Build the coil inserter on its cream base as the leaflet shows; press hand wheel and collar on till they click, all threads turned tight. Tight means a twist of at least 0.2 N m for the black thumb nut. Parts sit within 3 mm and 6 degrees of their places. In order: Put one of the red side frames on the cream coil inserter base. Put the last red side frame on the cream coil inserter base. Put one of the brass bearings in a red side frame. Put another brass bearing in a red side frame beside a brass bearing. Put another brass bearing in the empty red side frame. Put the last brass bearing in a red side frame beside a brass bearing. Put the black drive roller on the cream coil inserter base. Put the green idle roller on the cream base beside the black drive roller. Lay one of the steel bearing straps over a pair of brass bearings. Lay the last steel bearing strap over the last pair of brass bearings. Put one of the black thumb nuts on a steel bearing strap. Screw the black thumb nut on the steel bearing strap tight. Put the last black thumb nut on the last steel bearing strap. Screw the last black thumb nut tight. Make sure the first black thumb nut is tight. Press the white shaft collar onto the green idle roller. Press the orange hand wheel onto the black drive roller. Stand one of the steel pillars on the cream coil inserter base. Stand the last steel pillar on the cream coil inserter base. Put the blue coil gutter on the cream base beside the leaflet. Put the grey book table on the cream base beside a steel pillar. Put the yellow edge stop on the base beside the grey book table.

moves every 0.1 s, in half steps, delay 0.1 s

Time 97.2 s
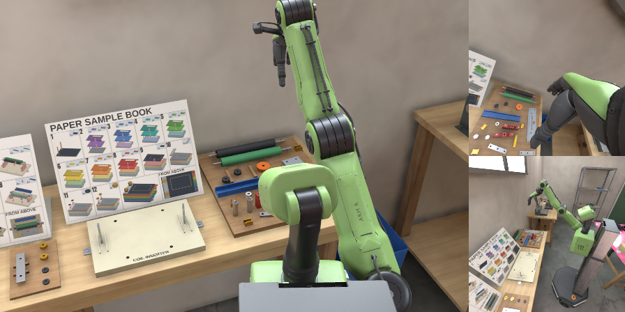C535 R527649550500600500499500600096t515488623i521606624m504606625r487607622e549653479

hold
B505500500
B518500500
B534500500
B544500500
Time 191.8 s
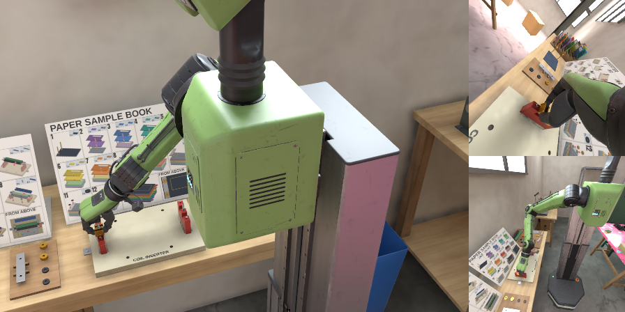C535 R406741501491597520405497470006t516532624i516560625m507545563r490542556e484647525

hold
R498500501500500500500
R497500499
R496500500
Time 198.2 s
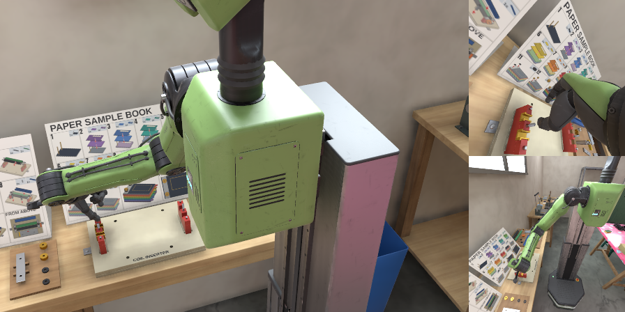C535 R405733512533594510498490599023t515521624i515573625m506544574r490540566e461676497

hold
hold
B495500500
B486500500
B474500500
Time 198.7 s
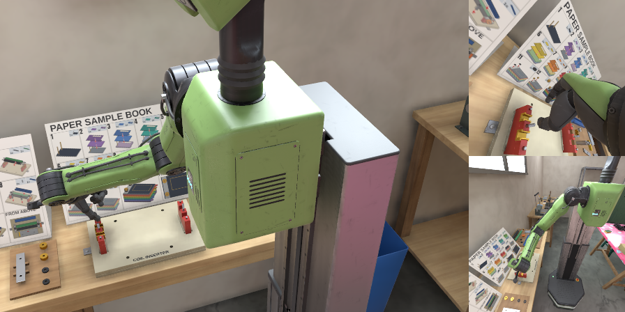C535 R405733512533594510498490599023t515521624i515573625m506544574r490540566e461675497

B464500500
B454500499
B447500499
B440500499
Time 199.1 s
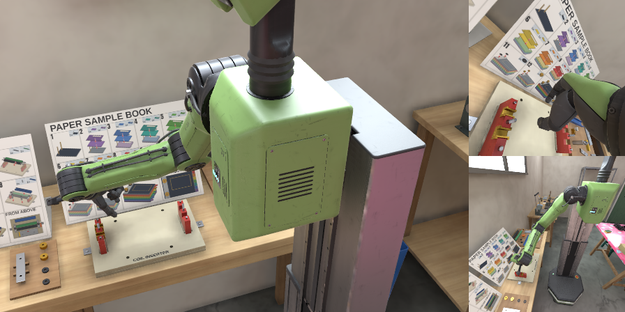C535 R418733517533594510498490599023t515521624i515573625m506544574r490540566e474675502

B435500499
B431500499
B429500500
B428500500
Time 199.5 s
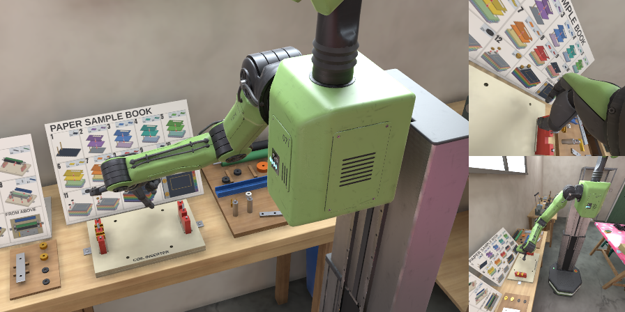C535 R443733526533594510498490599023t515521624i515573625m506544574r490540566e499675511

B430500500
B433500499
B438500499
B444500499
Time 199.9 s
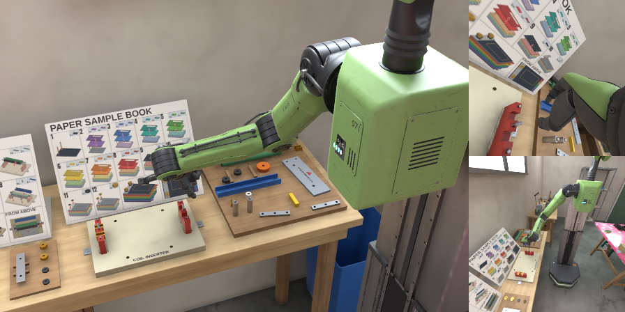C535 R471733536533594510498490600023t515521624i515573625m506544574r490540566e527675520

B452500500
B460500500
B470500500
B481500500
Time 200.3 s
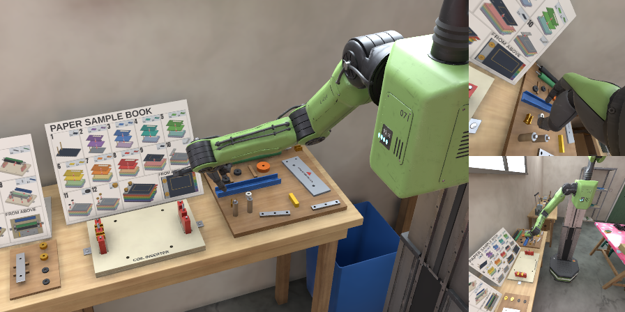C535 R491733543533594510499490600023t515521624i515573625m506544574r490540566e547675527

B492500500
hold
hold
R500524500497500499500 B500500500
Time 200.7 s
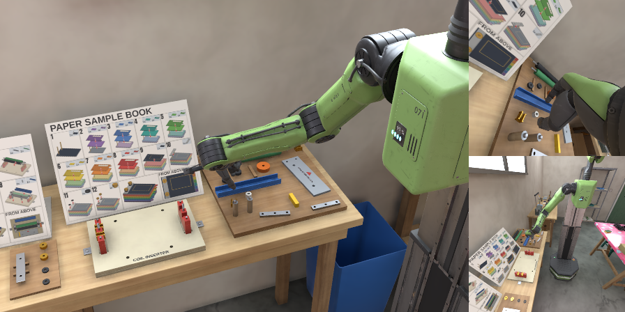C535 R496733544533594510499490600023t515521624i515573625m506544574r490540566e551675529

R506548504494500501500t500504500i500496500
R509566505492500502500t500502500i500498500
R504570505492500502500t500502500i500497500
R501564502492502502500t500507499i500492499m500500498r500500498
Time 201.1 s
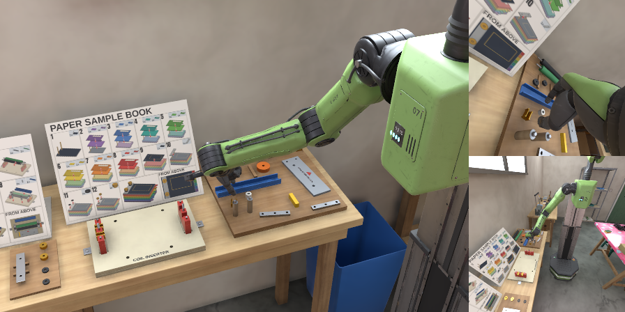C535 R496741545533594506499494600019t515523624i516571625m506544574r490540566e552677527

R500554500495502503500t500501500i500499500m500500501r500500501
R501538502495500503500t500506499i500495499m500500499r500500499
R503526501496500502500t500498501i500502501m500500501r500500501
R502512499i499502501m500500501
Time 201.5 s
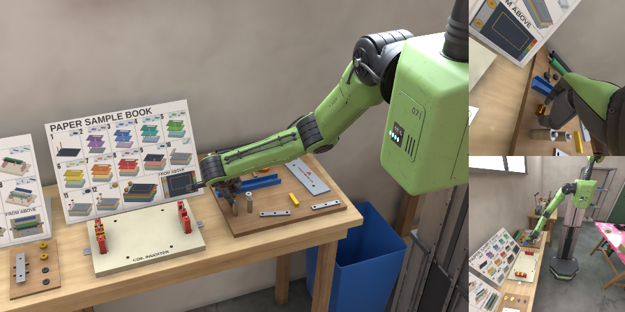C535 R496753545532595501500499600014t515527623i516568625m506543573r490540565e551679523

hold
R500502500
Rt500499500
hold
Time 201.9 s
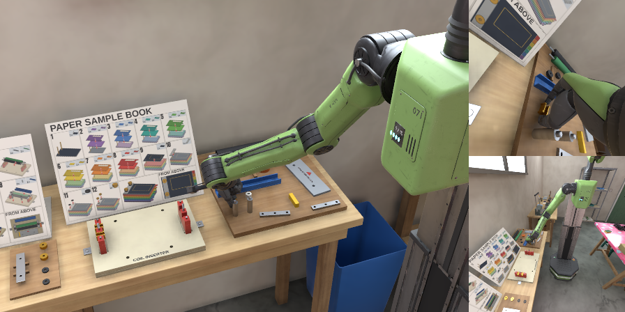C535 R496754545532595500500500600016t515525624i515569626m506543574r490540566e550679522

Rt500504500i500495500
Ri500494500
Rt500505500i500493500
Rt500504500i501494499
Rt500504500
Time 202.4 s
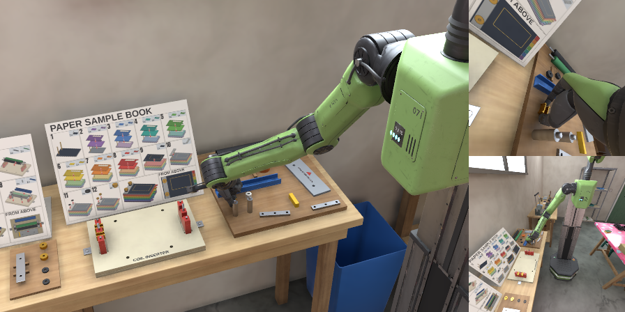C535 R496754545532595501500499600011t515529624i515566626m506543574r490540566e550679522

Rt500503499i501493498
Rt501508497i502489497m500500497r500500498
Rt502513496i503484495r500500497
R500500500m500500497r500500497
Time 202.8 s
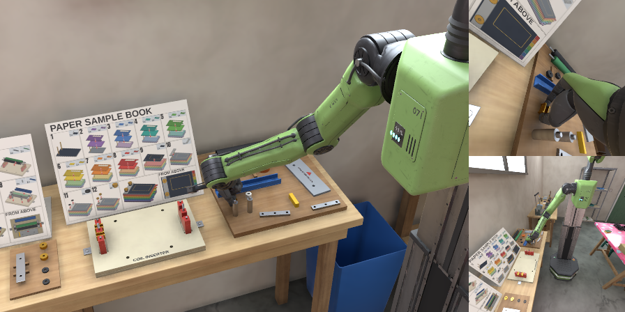C535 R496754545532595501500499600007t515530624i515562625m506543574r490540565e550679522

R500496500m500500497r500500497
R499488498501500497500t501513496i501487496m500500497r500500497
R496468502504498498500t501509498i500492498m500500497r500500497
R494446510507494501500t501505499i500496499m500500497r500500497
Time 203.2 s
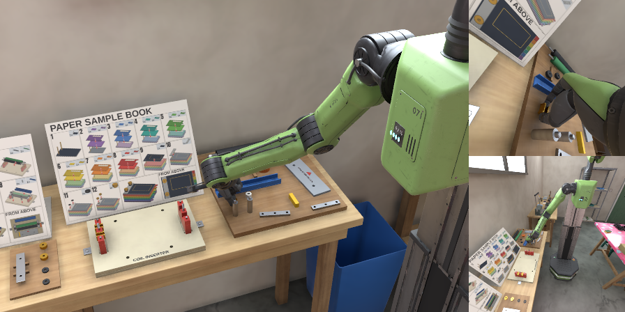C535 R497753545532595501500499600006t515531624i516560625m506544569r490540561e550679523

R492416526512482503500m500500497r500501498
R490398540518470505500m500500497
R488408550519456507500t501506498i501494498m500501498r500501499
R485432552516448506500t501508498i501492498r500501499
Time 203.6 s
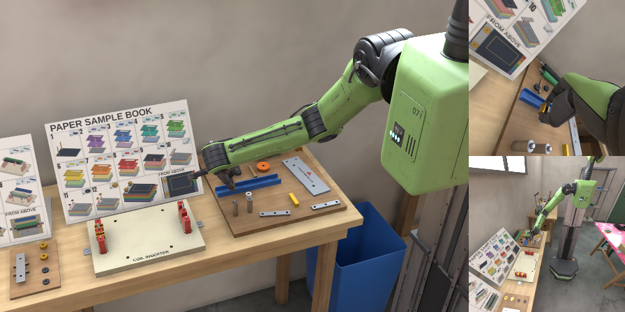C535 R495738550529595513488490599007t515531624i516561626m506544566r490541558e554674532

R481456544512442503500t501509497i501491497m500501499
R476472534509442500500t501511497i501490497m500500498r500501499
R477484522506442499500t501512496i501489496r500501499
R478490515503440496500t501510497i501490497m500500499
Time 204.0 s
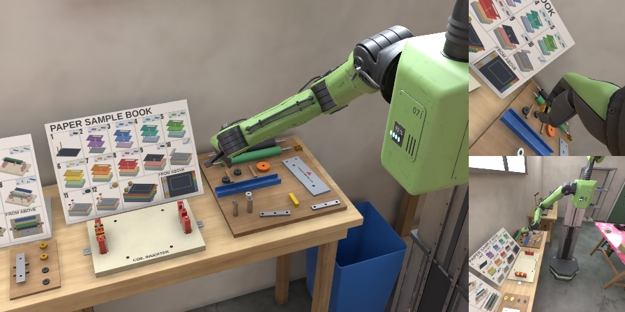C535 R491727560518593531451481585006t516531624i515561625m506545564r490542557e561662546

R482496504502440495500t501509498i501492498r500501499
R485498492501442493500t501505499i501495499
R490502480499442489500m500500501r499500500
R495504471497442488500r500499501
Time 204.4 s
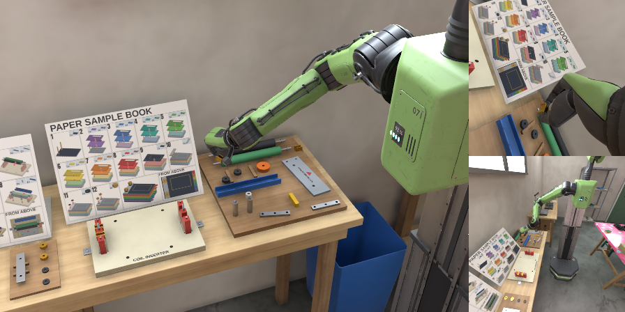C535 R486725562507592538420482557007t515531624i515561626m506545563r490543556e564649555

R503508465496442487500m500500502
R509510458495442485500t501507498i501493498m500500501
R517512452492444484500t500506499
R525514446490446483500t501507498i501492497
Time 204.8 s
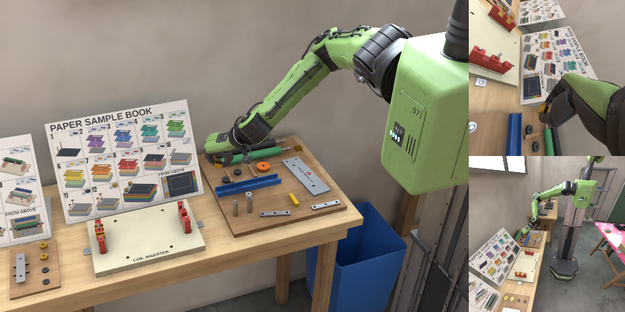C535 R486727555500593537402492519007t516531624i516561626m507545564r490543557e562638560

R531514445490450483500t501509498i501491497m500500499
R533514449490454485500t501511497i501490497r500501499
R531510458491462486500t501512496i501489496
R526508467492472488500t501513496i502487496m500500499
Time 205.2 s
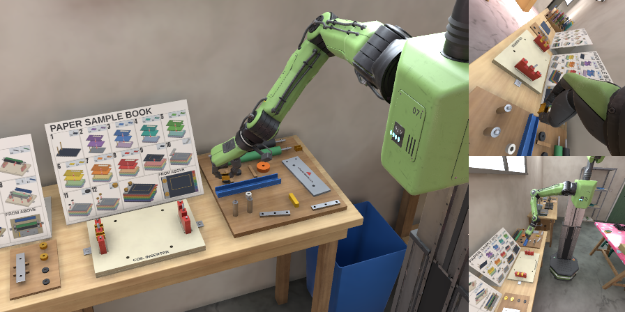C535 R491730544498595531401504483006t516531624i516561625m507545564r490543557e559629563

R516504481495484494500
Rt501508498i501492498
Rt501504499i501495499
R501498502m500500501r500499501
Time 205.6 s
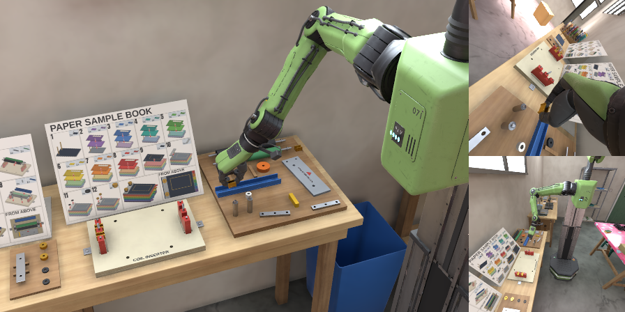C535 R495731539499596527405508470006t516531624i515561626m507545563r490543556e557626563

hold
Rm500500502 B508500500
B523500500
B540500501
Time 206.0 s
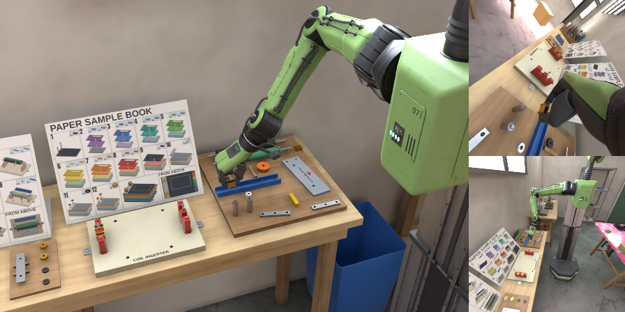C535 R494731539499596527405507470007t516531624i516561626m507545564r490543557e556626563

B551500501
R491502495501500497500 B557500501
B557500501
R504498500 B551500501
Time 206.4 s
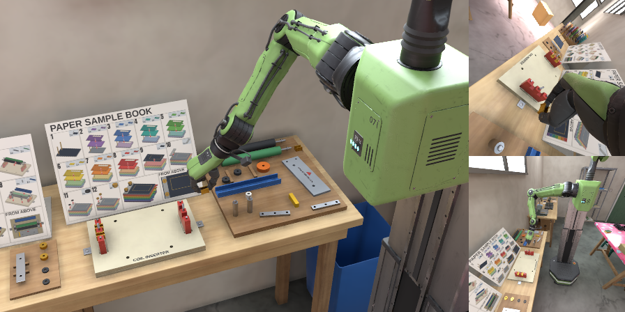C535 R473731531500596527405508470007t516531624i516561626m507545565r490543557e537626556

B539500500
B523500500
hold
hold
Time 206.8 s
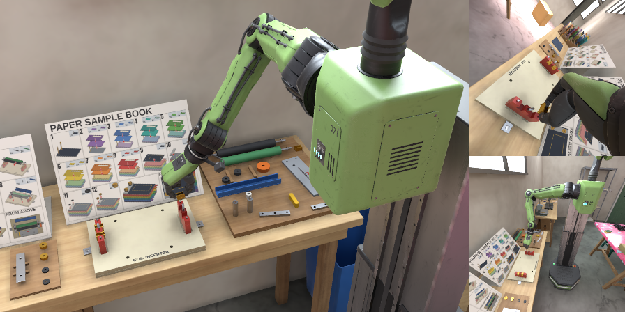C535 R459731526500596527405509470007t516531624i516561626m507545565r490543557e521625551

hold
hold
hold
hold
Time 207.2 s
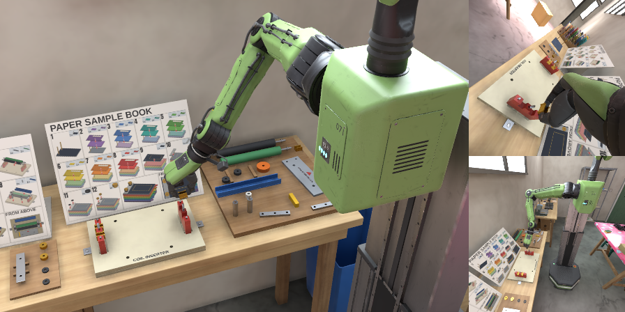C535 R461731527499596527405508470007t516531624i516561626m507545565r490543557e521626551

hold
hold
R500508504489500501500
R496518506479502503500
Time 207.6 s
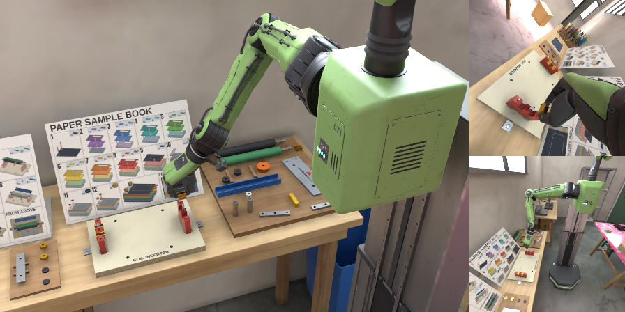C535 R460731527500596527405508470007t516531624i516561626m507545565r490543557e521626551

R497528508479502508500
R500534504486500511500
R503530501492498511500
R504522498497500508500
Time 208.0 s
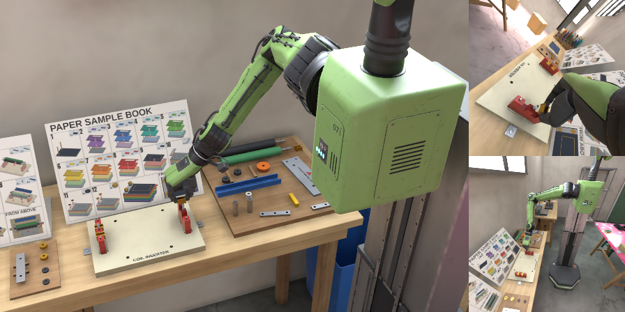C535 R460737528494599514405499470007t516531624i516561626m507545565r490543557e529634550

R501512497
hold
hold
hold
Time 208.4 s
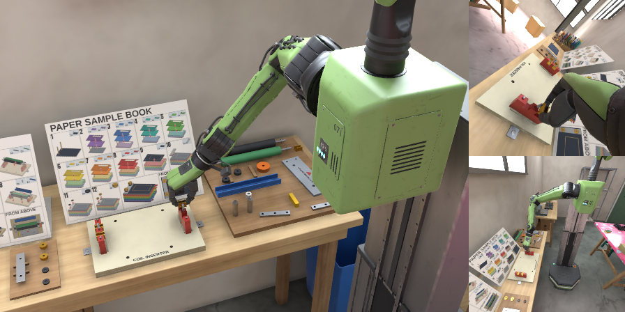C535 R460739528492599513405496470007t516531624i516561626m507545565r490543557e534640548

R500502500501500502500
R502506499
R502508499501500502500
hold
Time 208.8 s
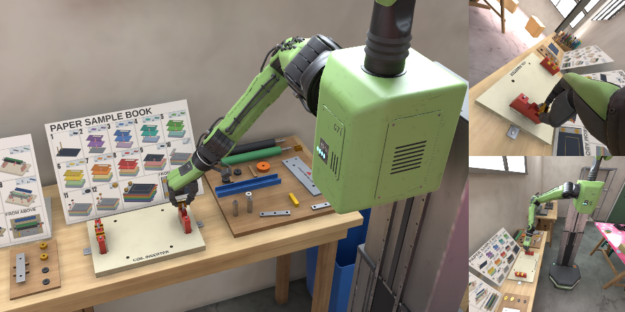C535 R460740528491599514405496470007t516531624i516561626m507545565r490543557e534641548

R501502502
hold
hold
R498500501
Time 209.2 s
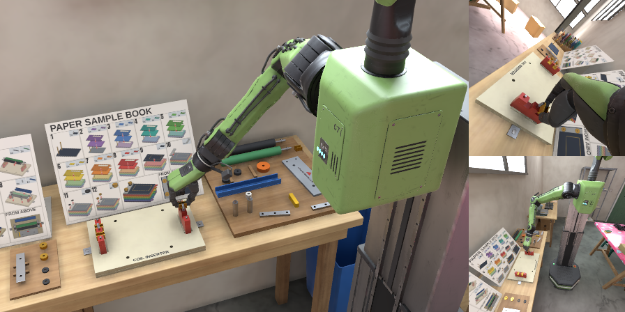C535 R460741528491599514405495469007t516531624i516561626m507545565r490543557e535642547

R496500500
R496500500499500503500
hold
R503500501500500500500
R504500500
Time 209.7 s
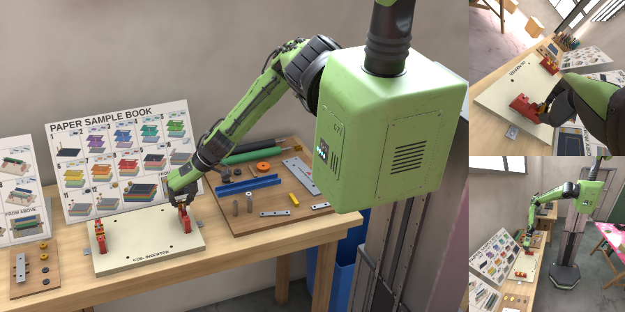C535 R459741528490599513405494469007t516531624i516561626m507545565r490543557e535642547

R505500502502500499500
R503500501
R498500501
R496500500499500503500
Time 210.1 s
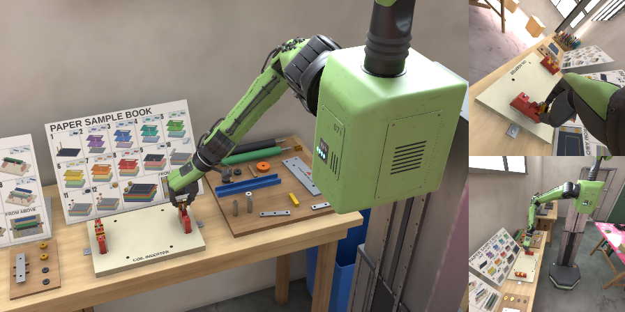C535 R460741528491599514405495469007t516531624i516561626m507545565r490543557e535642547

R496500500
R499500498503500501500
R502500499504500500500t499506498i500495498r500500501
R504502498508500498500
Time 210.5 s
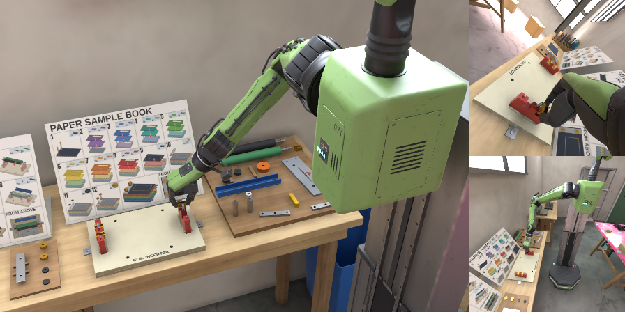C535 R459741528490598515405495469007t516530624i516561626m507545565r490543557e535642547

R504502498509500500500
R501502497511500499500
R498502496510500502500
R498504496509500500500t501505499
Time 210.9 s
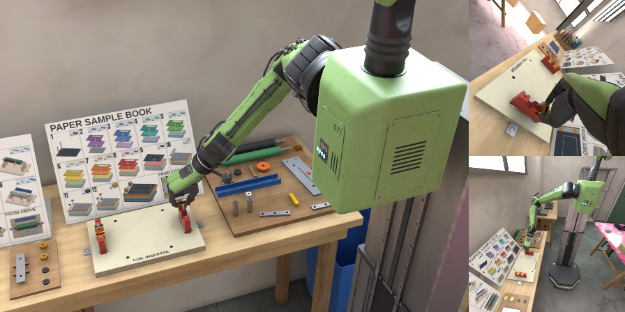C535 R460741528490597521405497469007t515531623i515561625m507545565r490543558e536644546

R500504496509500500500
hold
hold
hold
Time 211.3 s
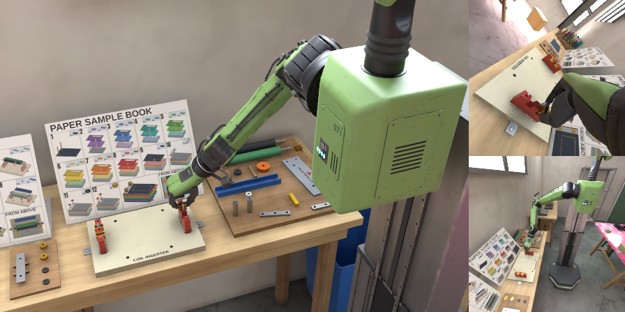C535 R460742528490596526405499469007t515531624i515561625m507545565r490543558e538647545

R500504500
R500508500498500501500
R502510499
R502510499
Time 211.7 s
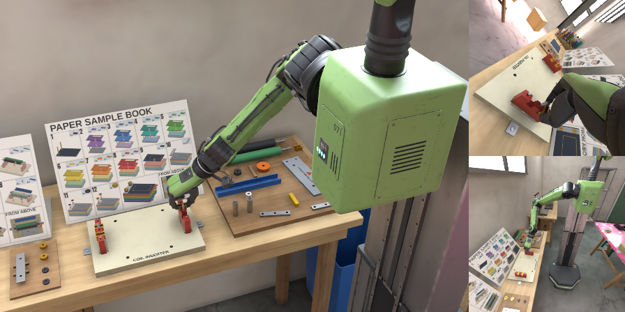C535 R460743528490596525405498469007t515531624i515561625m507545565r490543558e538648545

R499508498501500502500
R499506498
hold
hold
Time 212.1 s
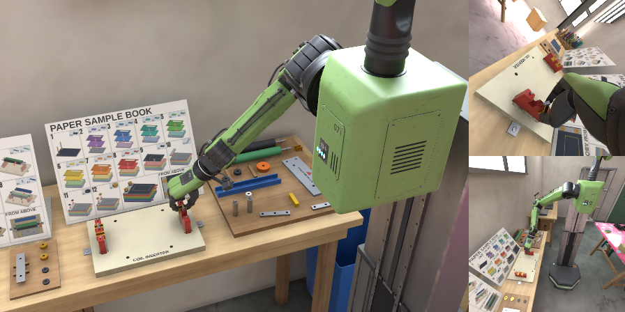C535 R460744527489596526405497469007t515531624i515561625m507545565r490543558e540650543

R500500500
hold
Rt501504499i501496499
Rt500501500i500499500
Rt500499500i500501500
Rt500498500i500502500
Rt500497500i500504500
Rt500496500i500504500
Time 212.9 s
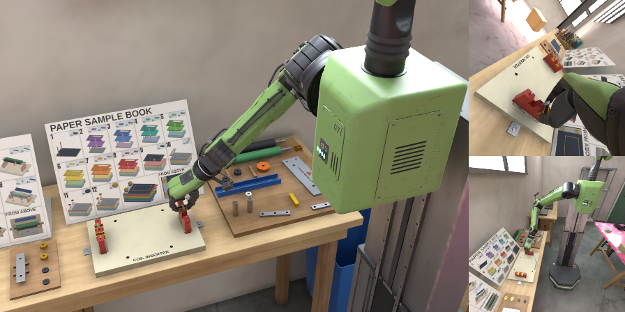C535 R460744527489596526405497469009t515529624i516562625m507545565r490543558e540650543

Rt500492500i499509500m500499503r500499504
Rt500494500m500499505r500499505
Rm500501504r500498506
Ri500502500m500500506r500499504
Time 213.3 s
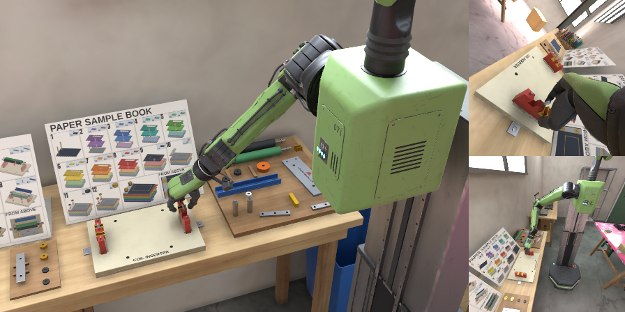C535 R460744528489596526405497469020t515522624i515571625m507544568r490542561e540650543

R500496500m500499504r500499503
R500480500499500498500m500499503
R501462502499500494500
R503446501502504490500m499500501
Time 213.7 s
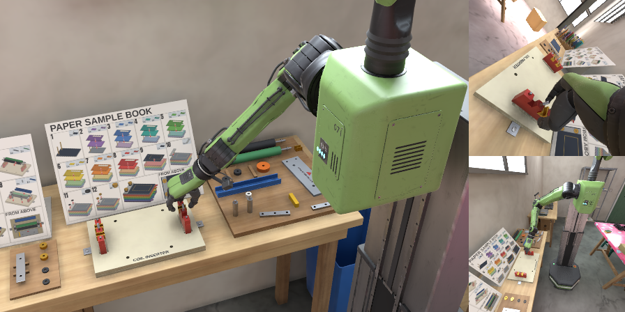C535 R460743528489596525405498469022t515521624i515573625m507543573r490540566e539648544

R505440502504512485500
R508446503505524487500
R512458507505534491500
R513470514503542496500
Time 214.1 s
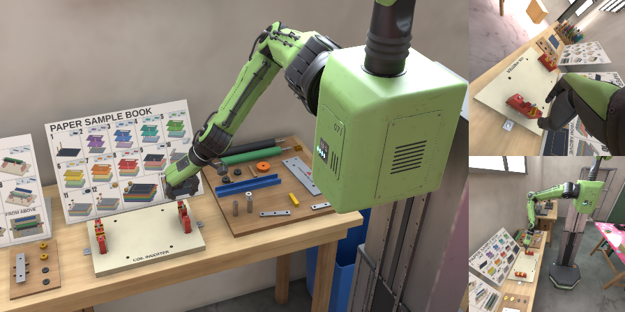C535 R461733528498596527404505474022t515521624i515573626m506543574r490540566e525629550

R515476517501546502500
R515482522501550506500
R517484527501552511500e461472492
R518486533499554516500e485488496
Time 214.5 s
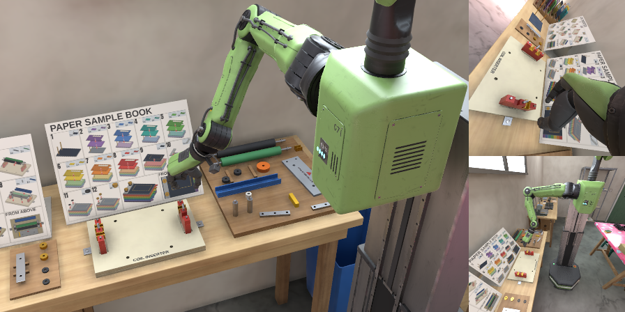C535 R464727532509596528401506509022t515521624i515573626m506543574r490540566e513619550

R519486540499556521500e503498501
R522490547498556523500e505502502
R522494551497556526500e510504502
R521496558496556529500e515506504
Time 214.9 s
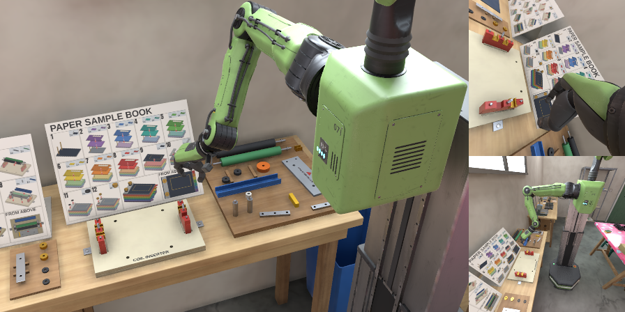C535 R468724539505597524412493546022t515521624i515573626m506543574r490540566e511617549

R521500563496554529500e528514507
R521502572495552531500e536516510
R522506578493552532500
R520510592491550533500
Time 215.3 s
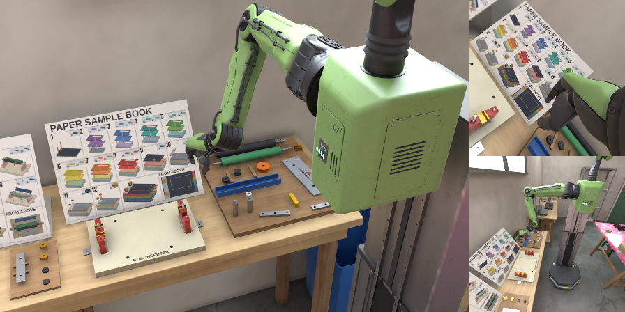C535 R471724552493598521439480576022t515521624i515573626m506543574r490540566e516619551

R518518602489548532500
R514524613484538527500
R509528611478526519500
R502524592477510509500
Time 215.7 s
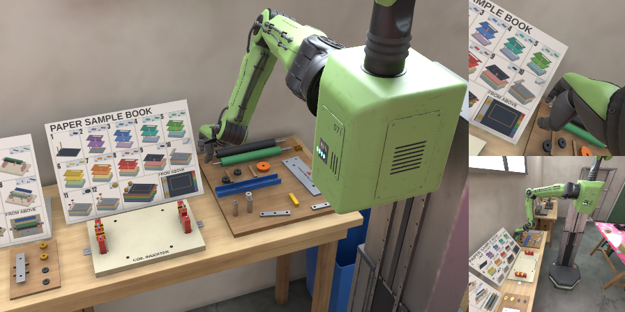C535 R475728573478596517472477593022t515521624i515573626m506543574r490540566e524623552

R501520566480498501500
R498512541483492497500
R499508525488492497500
R500502513
